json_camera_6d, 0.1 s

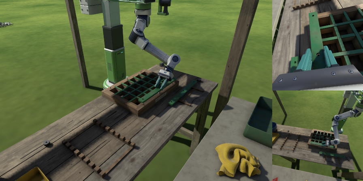R 160 -23 1254, -49 86 -13, -74 -34 58, 38. Base. Camera 748, -2 -85 -53
{"arm": {"position": [0.160, -0.023, 1.254], "rotation": [-0.457, -0.376, -0.806, -0.744, -0.335, 0.578], "gripper": 0.038}, "base": [0.000, 0.000, 0.000]}

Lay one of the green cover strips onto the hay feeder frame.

{"arm": {"position": [0.160, -0.021, 1.255], "rotation": [-0.456, -0.377, -0.806, -0.744, -0.335, 0.578], "gripper": 0.000}, "base": [0.000, 0.000, 0.000]}
